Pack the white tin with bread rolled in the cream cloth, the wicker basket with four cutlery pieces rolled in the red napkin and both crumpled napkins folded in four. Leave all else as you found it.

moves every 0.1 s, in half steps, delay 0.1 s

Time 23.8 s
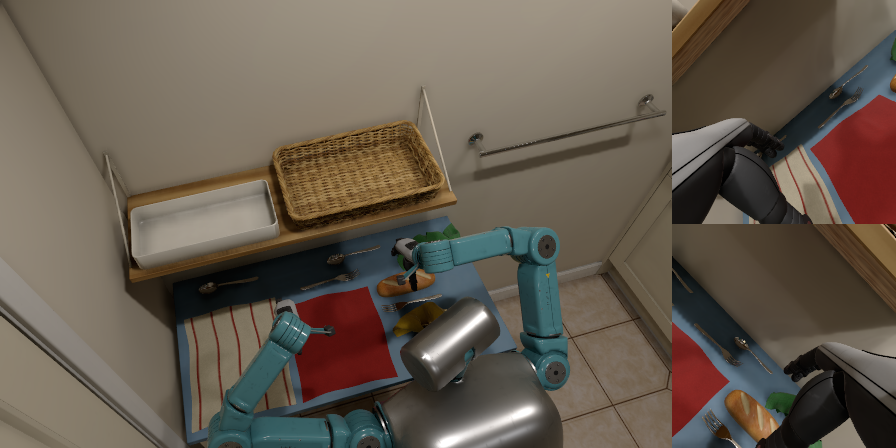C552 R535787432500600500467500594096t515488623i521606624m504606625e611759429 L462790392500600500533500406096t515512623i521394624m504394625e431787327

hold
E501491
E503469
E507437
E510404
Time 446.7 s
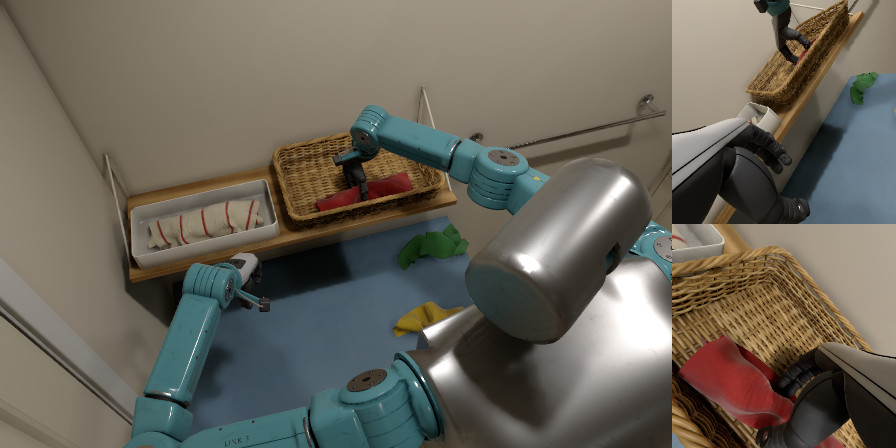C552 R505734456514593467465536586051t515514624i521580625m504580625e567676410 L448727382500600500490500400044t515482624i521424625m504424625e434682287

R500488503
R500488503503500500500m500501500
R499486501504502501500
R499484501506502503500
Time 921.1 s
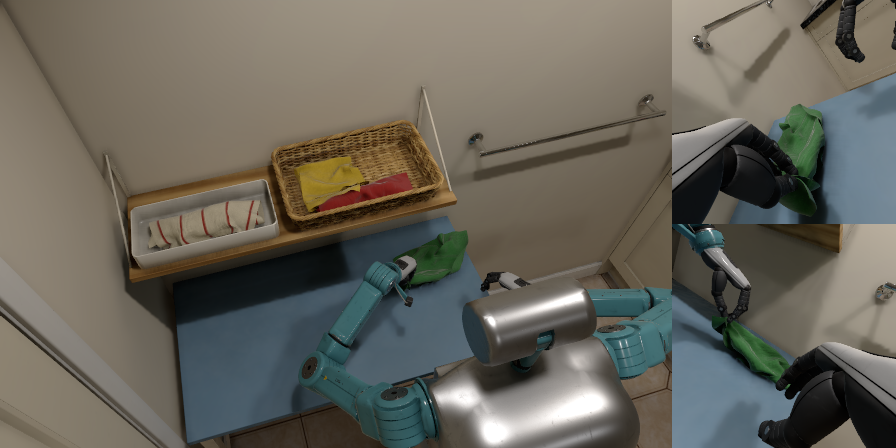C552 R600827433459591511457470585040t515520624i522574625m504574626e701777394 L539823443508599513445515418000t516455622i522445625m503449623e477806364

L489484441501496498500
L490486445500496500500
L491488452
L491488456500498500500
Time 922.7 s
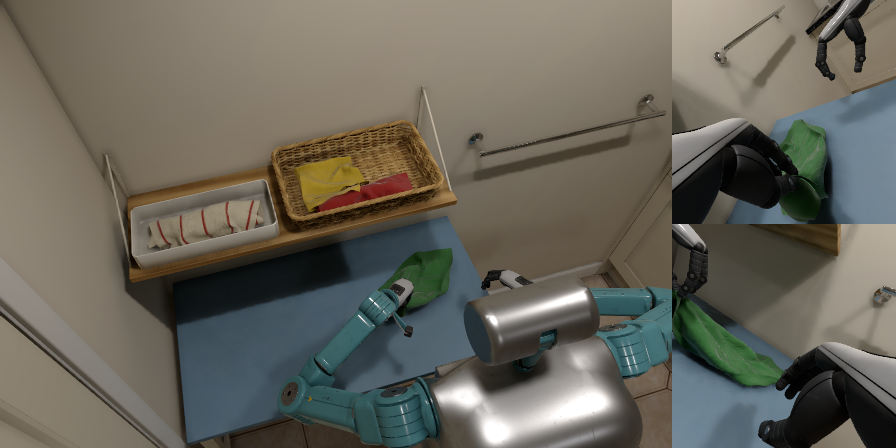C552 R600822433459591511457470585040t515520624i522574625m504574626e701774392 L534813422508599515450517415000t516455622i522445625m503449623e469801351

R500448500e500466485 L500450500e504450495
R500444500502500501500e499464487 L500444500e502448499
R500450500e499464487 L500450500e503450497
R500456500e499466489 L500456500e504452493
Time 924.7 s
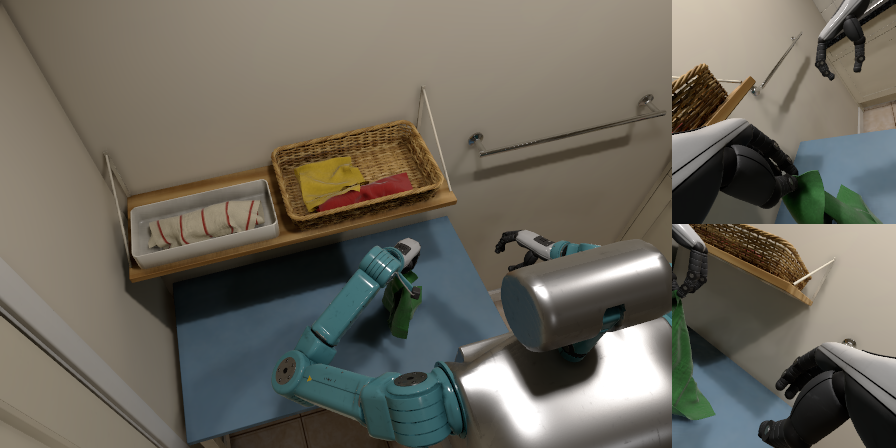C552 R600777433459591511457470585040t515520624i522574625m504574626e699740381 L534768422508599514450517415000t516455622i522445625m503449623e472753346

R500498500
hold
hold
hold
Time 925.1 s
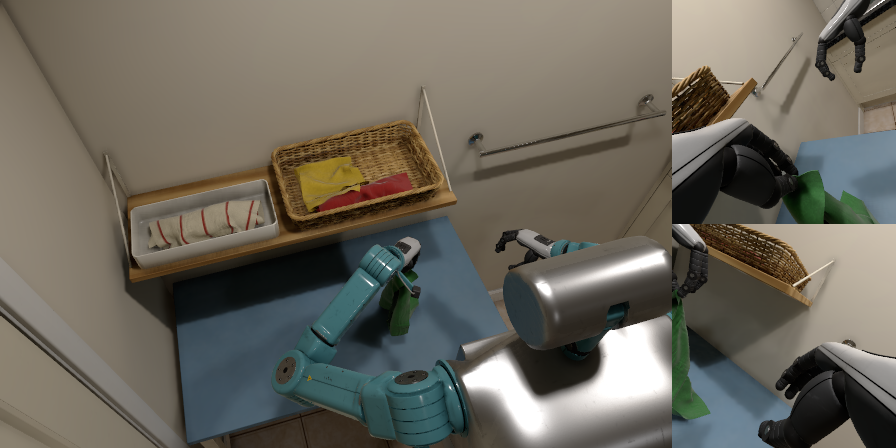C552 R600777433459591511457470585040t515520624i522574625m504574626e699741381 L534768422508599514450517415000t516455622i522445625m503449623e472752346

hold
hold
hold
hold
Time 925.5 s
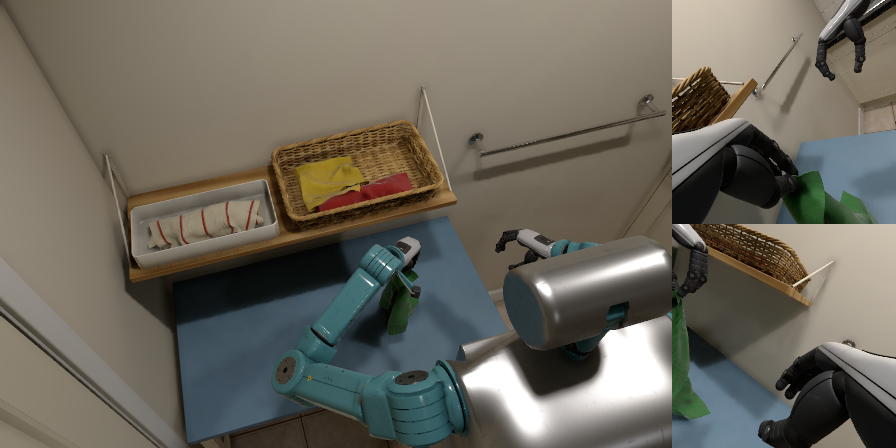C552 R600777433459591511457470585040t515520624i522574625m504574626e699741381 L534768422508599514450517415000t516455622i522445625m503449623e472752346

hold
hold
hold
hold
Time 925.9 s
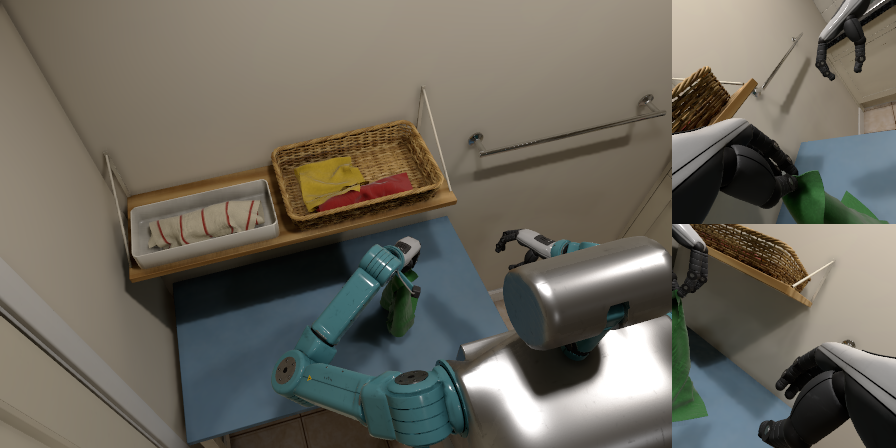C552 R600777433459591511457470585040t515520624i522574625m504574626e699741381 L534768422508599514450517415000t516455622i522445625m503449623e472752346

hold
hold
hold
hold
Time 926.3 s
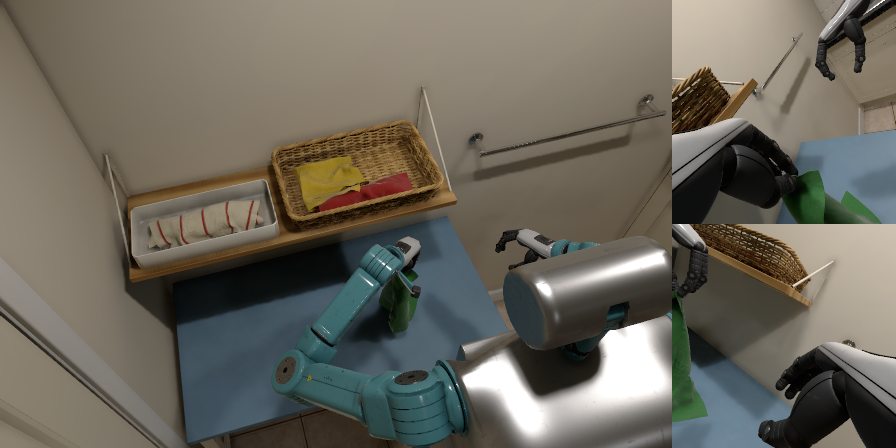C552 R600777433459591511457470585040t515520624i522574625m504574626e699741381 L534768422508599514450517415000t516455622i522445625m503449623e472752346

hold
hold
hold
hold
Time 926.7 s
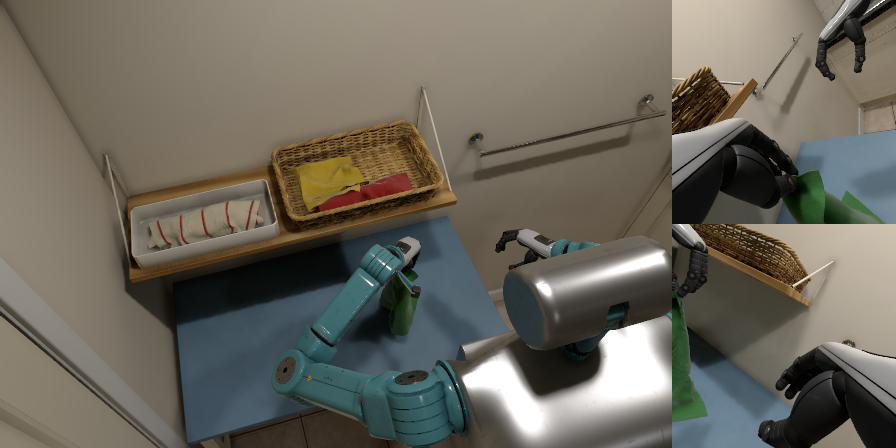C552 R600777433459591511457470585040t515520624i522574625m504574626e699741381 L534768422508599514450517415000t516455622i522445625m503449623e472752346

hold
hold
hold
hold
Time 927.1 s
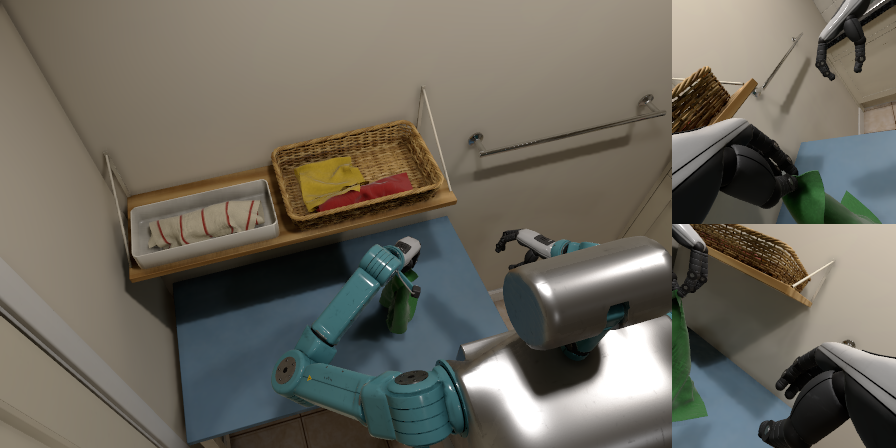C552 R600777433459591511457470585040t515520624i522574625m504574626e699741381 L534768422508599514450517415000t516455622i522445625m503449623e472752346

hold
hold
hold
hold
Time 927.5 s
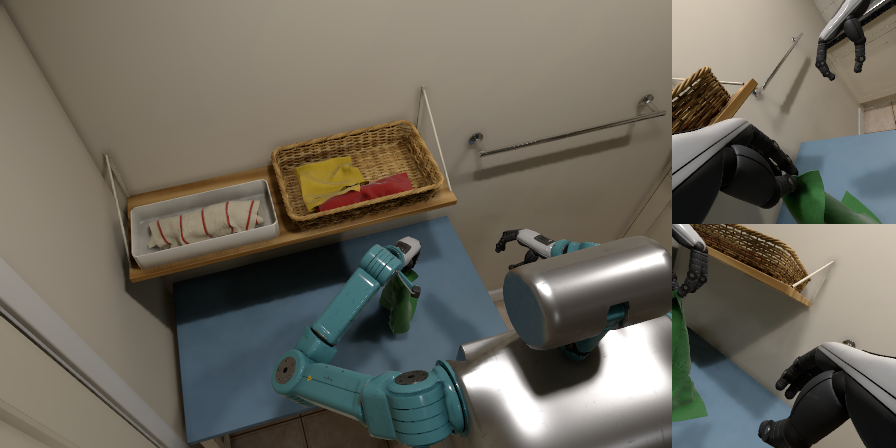C552 R600777433459591511457470585040t515520624i522574625m504574626e699741381 L534768422508599514450517415000t516455622i522445625m503449623e472752346

hold
hold
hold
hold
